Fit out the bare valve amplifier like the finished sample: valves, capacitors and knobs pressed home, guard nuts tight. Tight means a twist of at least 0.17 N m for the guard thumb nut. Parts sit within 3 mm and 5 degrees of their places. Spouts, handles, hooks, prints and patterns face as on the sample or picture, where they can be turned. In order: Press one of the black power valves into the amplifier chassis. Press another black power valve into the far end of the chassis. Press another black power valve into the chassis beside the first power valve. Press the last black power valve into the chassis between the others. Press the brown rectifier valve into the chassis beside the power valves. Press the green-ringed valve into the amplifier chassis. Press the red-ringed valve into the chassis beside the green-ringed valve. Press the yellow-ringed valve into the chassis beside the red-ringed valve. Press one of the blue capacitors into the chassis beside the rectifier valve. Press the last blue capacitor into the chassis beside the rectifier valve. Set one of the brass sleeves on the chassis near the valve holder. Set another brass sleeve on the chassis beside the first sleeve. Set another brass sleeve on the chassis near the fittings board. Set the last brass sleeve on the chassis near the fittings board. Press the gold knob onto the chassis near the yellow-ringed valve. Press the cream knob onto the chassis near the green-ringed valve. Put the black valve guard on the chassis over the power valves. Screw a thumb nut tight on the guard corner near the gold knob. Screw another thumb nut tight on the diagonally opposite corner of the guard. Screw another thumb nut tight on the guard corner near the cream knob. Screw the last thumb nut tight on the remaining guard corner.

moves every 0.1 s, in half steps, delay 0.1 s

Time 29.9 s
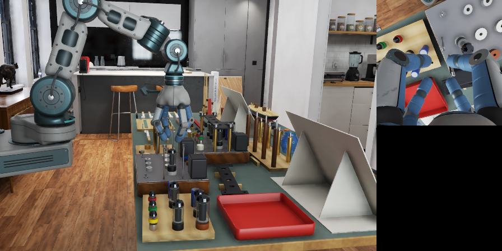C513 R490567513500600500583500556043t500469657i531500657m500531657r469500657e426471500

R509554403499462498500e518522459
R507558409500464498500
R506558433500474500500
R503554460498484500500
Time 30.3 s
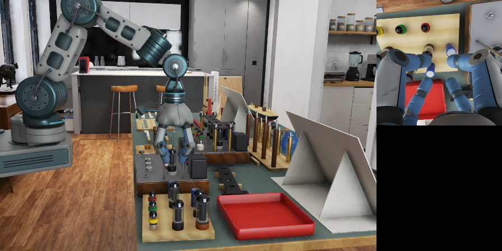C513 R491578493500600500564500576043t500469657i531500657m500531657r469500657e430475491

R500534482498492500500
hold
hold
hold
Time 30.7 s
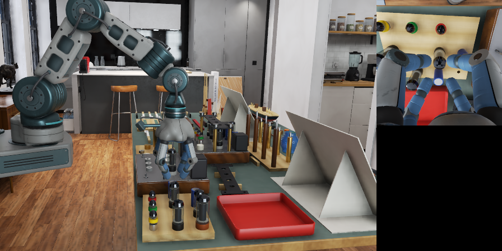C513 R492586487500600500558500581043t500469657i531500657m500531657r469500657e434478489

hold
hold
R501516502
R501534502
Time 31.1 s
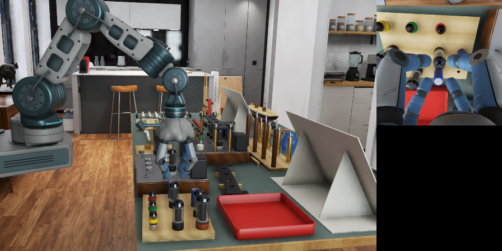C513 R492586487500600500558500581043t500469657i531500657m500531657r469500657e434477489

R502546500
R500548500500500498500
R498540500
R498528500
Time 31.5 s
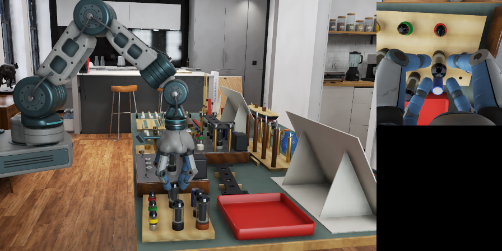C513 R492595487500600500558500581043t500469657i531500657m500531657r469500657e438481489

R500514500
hold
hold
R500500500
Rt500504500i495500500m500496500r505500500
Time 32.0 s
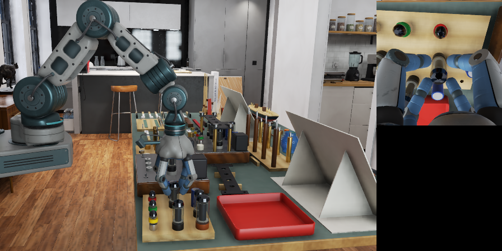C513 R492598487500600500558500581043t500469657i531500657m500531657r469500657e440482489

hold
Rt500504500m500496500r505500500
Rt500504500i495500500m500496500r505500500
Rt500504500i495500500m500496500r505500500
Rt500504500i495500500m500496500r505500500
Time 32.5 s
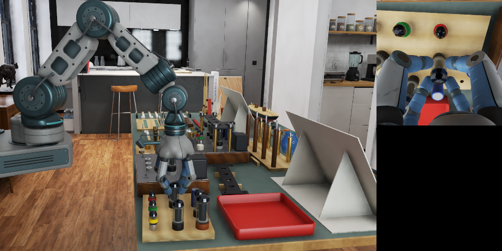C513 R492598487500600500558500581034t500474657i525500657m500526657r475500657e440482489

Rt500504500i495500500m500496500r505500500
Rt500499500i501500500m500496500r500500499
Ri501500499m500495500r500500499
Rt500513494i480500490m500482491r520500490
Rt500526486i462500476m500467478r538500476
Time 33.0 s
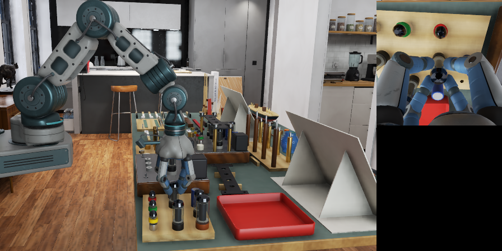C513 R492598487500600500558500581027t500476657i523500657m500521658r477500657e440482489

Rt500534478i453500462m500456463r548500462
Ri454500463m500457464
Rr546500463
Rt500532479
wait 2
R500476500
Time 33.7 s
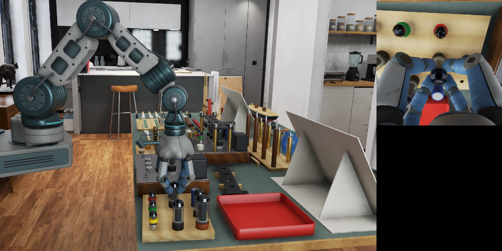C513 R492598487500600500558500581022t500478656i520500657m500519657r480500657e440482489

R500448500
R500418500
R500400500
R500392502
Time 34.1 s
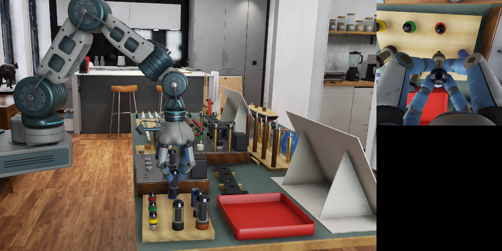C513 R492585487501600500558500581022t500478656i520500657m500519657r480500657e435478489

R498390508500502502500
R498396526500506502500e459480507
R497404547500510500500i454499463r546499463e464484512
R491428572500514500500i454499463r546499463
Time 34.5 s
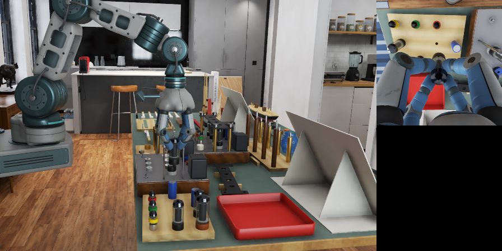C513 R492563491501600500561500579022t500478656i520500657m500519657r480500657e425472491

R490454594500518502500i454499463r546499463
R489480606501520502500i454499463r546498463
R488496608502522500500i454499463r546498463
R486506610500522500500i454498463r546498463
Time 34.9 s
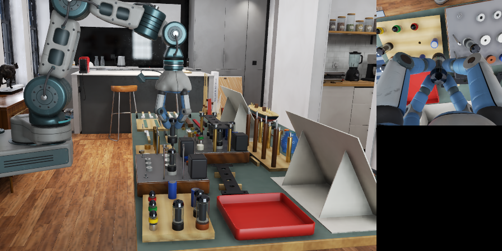C513 R489554510501600500571500570022t500478656i520500657m500519657r480500657e421469497

R486510612500520500500i454498463r546498463
R488510612502520500500i454498463r546498463
R488508610502522500500i454498463r546498463
R486508610502522500500i454498463r546498463
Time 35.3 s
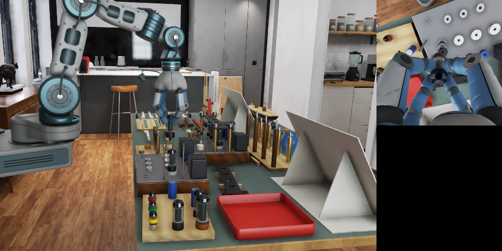C513 R487556534501600499581500558022t500478656i520500657m500519657r480500657e423469505

R486510610500522500500i454498463r546498464
R486512608500520500500i454498463r546498464
R488516608502520500500i454498463r546498464
R488530602502520500500i454498463r546498464e530516556
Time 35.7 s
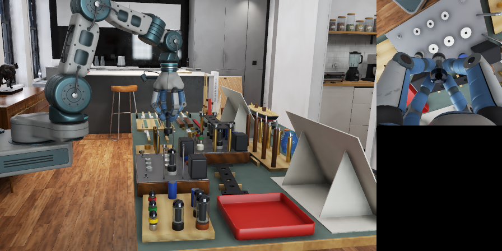C513 R484559557500600499589500545022t500478656i520500657m500519657r480500657e428470516

R490548594500520500500i454498463r546498464e530520556
R491570574500516500500i454498463r545498464
R494584552502510500500i454498463r545497464
R497576528i454497463r545497464
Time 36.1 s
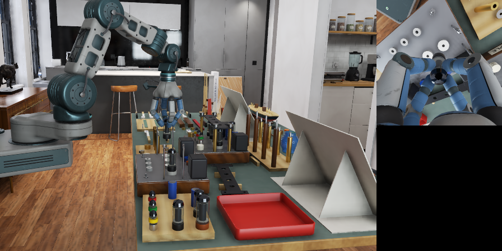C513 R482571576500600499594501533022t500478656i520500657m500519657r480500657e435474529

R500558510502502499500i454497463r545497464
R500532500i454497463r545497464
Ri454497463r545497464
Ri454497463r545497464
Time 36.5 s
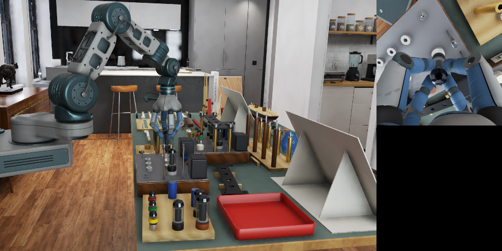C513 R481581578500600500595500531022t500478656i520500657m500519656r480500657e439477535

Ri454497463r545497464
Ri454497463r545497464
R499506498i454497463r545497464
R499510498i454497463r545497464
R498512500i454497463r545497464
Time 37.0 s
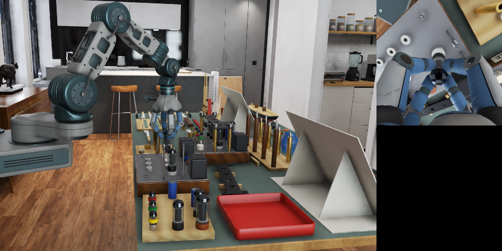C513 R481581578500600500595500531022t500478656i520500657m500519656r480500657e439477535

R500512500i454497463r545497464
R500514500i454497463r545497464
R500516500i454497463r545497464
R498518500i454497463r545497464
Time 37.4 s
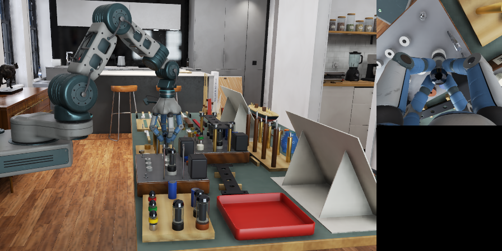C513 R481584578500600500595500531022t500478656i520500657m500519656r480500657e439478535

R498520500i454497463r545497464
R498522500i454497463r545497464
R500528500t500531480i454497463r545497464
R500528500m500457464r546500463
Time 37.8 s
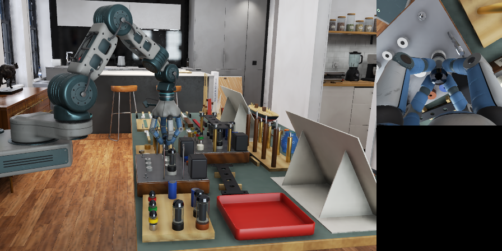C513 R481586578501600500595499531022t500478656i520500657m500519656r480500657e440478536

hold
R498516500
R498506500
R500502500
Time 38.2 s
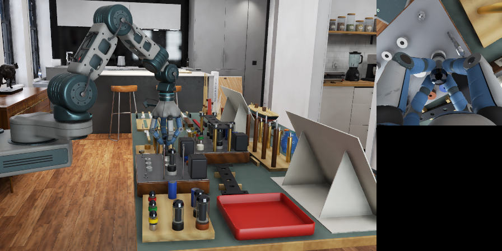C513 R481587578501600500595499531022t500478656i520500657m500519656r480500657e440479536

R500498500
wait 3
R500496500
hold
hold
Rt500517491i474500485m500475485r526500485
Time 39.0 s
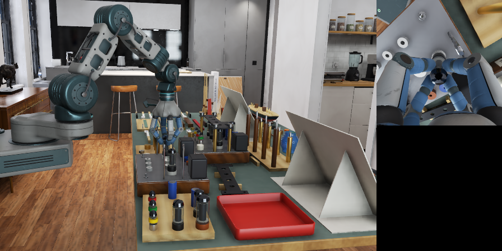C513 R481586578500600500595500531022t500478656i521500657m500519656r480500657e440478536

Rt500501500i501500500m500501500r501500500
Rt500498500i502500500m500502500r498500500
Rt500496500i504500500m500504500r496500500
Rt500497499r497500499
hold
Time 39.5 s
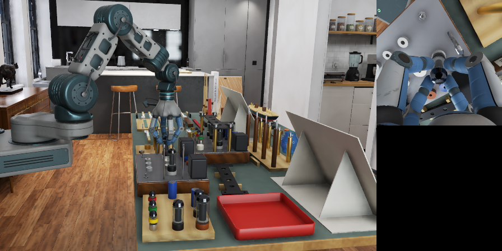C513 R481586578500600500595500531030t500474657i524500657m500523657r476500657e440478536

Rt500499500i503500500m500504500r497500500
Rt500499501i503500500m500504500r497500500
Rt500498501i503500500m500504500
Rm500503501r498500501
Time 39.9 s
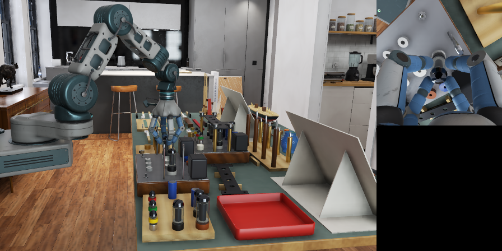C513 R481586578500600500595500531035t500473657i527500657m500527657r473500657e440478536

hold
hold
R498470500t500497500i503500500m500502500r497500500
R500438498m500502500
R503414486500498500500
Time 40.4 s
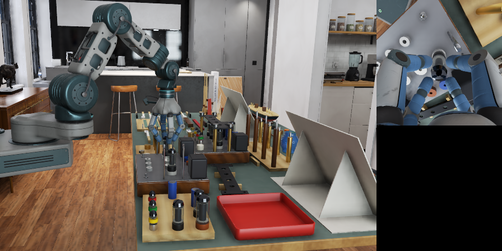C513 R481582578500600500595500531041t500470657i530500657m500530658r470500658e439477535

R507408469500494502500
R518424441500490500500
R524448415498486500500
R529476398498482501500
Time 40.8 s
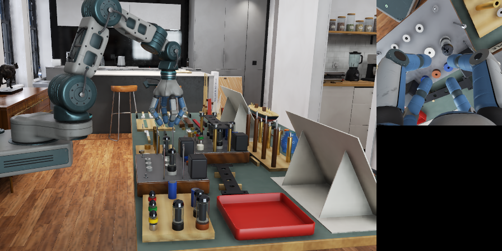C513 R484565569501600500593499537043t500469657i531500657m500531658r469500658e433472527

R530496394500482502500
R530508392500482500500
R530510390500482500500e498506448
R530510390498482500500
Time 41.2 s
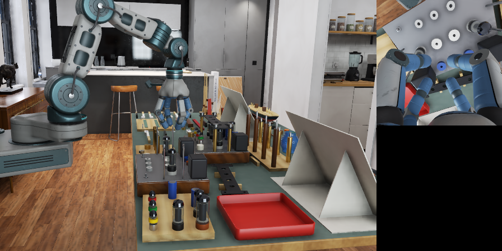C513 R490564546500600500587500549043t500469657i531500657m500531658r469500658e431471515

R530510390498482500500
R530510394500482500500
R530512394500482500500
R530512390498482500500
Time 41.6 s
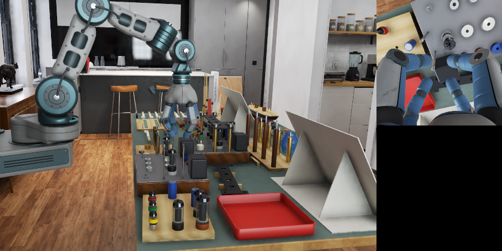C513 R496566523500600500580500560043t500469657i531500657m500531658r469500658e432472506

R530510392498480500500
R530510392498480500500
R530512392500482500500
R530516394500482498500
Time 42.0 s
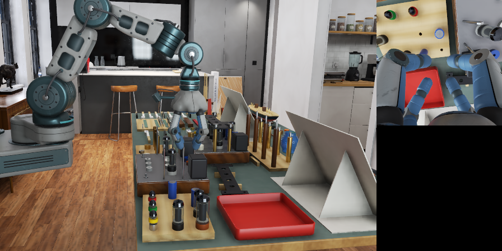C513 R502569500499600500570500571043t500469657i531500657m500531658r469500658e435475498

R529524396499482498500e524528452
R525540403498484500500
R522556417498486500500
R517564446498490500500
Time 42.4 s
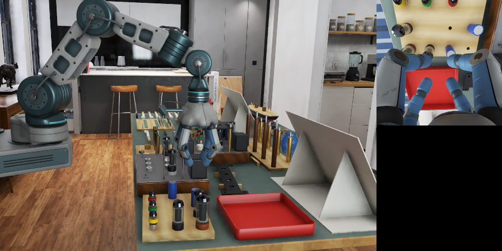C513 R508575478499600500561500579043t500469657i531500657m500531658r469500658e441481488

R508560473
R502536492
R500512500500500498500
hold
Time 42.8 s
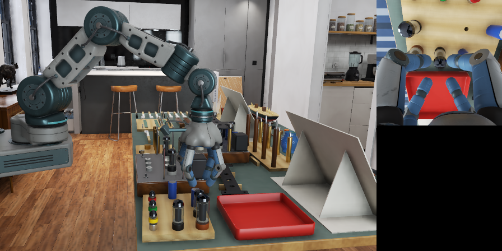C513 R510585473500600500558501581043t500469657i531500657m500531658r469500658e447487484

hold
R500518502
R500536502
R501546502
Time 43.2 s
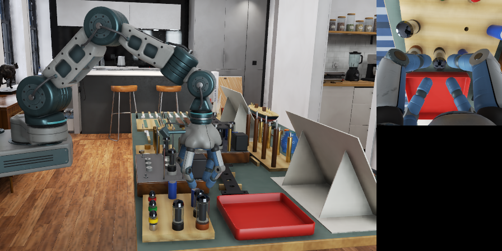C513 R509588473500600500558500581043t500469657i531500657m500531658r469500658e447487484

R501546502
R500540502
R498530500
R498516500
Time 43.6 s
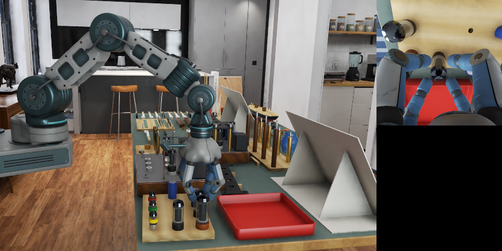C513 R510597473500600500558500581043t500469657i531500657m500531658r469500658e451490484

hold
hold
Rt500504501i496500501m500494500r505500500
hold
R500500500t500505500i495500500r505500500
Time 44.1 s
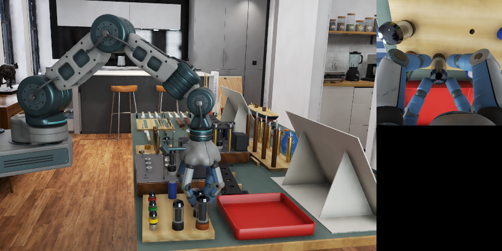C513 R509598473500600500558500581042t500469657i531500657m500530658r470500658e451491483

Rt500506500i494500500m500494500r505500500
Rt500506500i494500500m500494500r505500500
Rt500505500i495500500m500494500r505500500
Rt500501500i494500500m500499500r505500500
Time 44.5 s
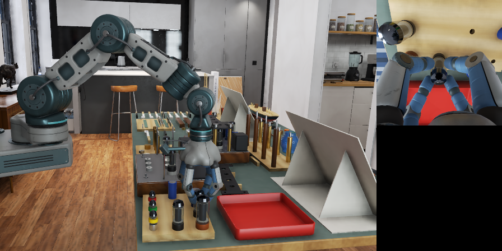C513 R509598473500600500558500581028t500476658i524500658m500523658r476500658e451491483

Rt500502499i498500499m500497499r502500499
Rt500515492i480500489m500478488r520500489
Rt500527484i463500475m500461474r537500475
Rt500534477i454500462m500452460r547500462
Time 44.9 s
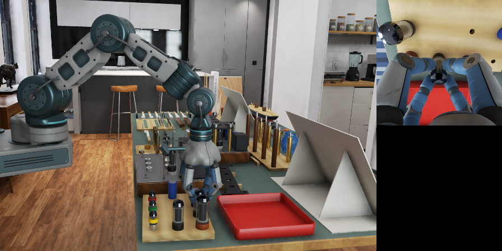C513 R509598473500600500558500581024t500479657i521500657m500521658r478500657e451491483

Rt500533478
Rt500532479i455500463
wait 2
R500474500
R500446500
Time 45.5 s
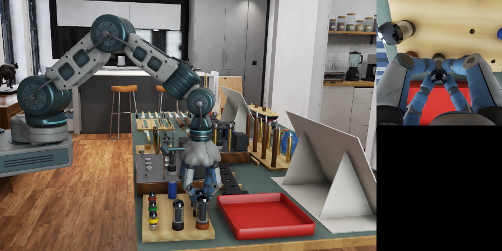C513 R509598473500600500558500581022t500479656i520500657m500520657r479500657e451491483

R500416500
R499398504
R497390514
R492392525e461468515
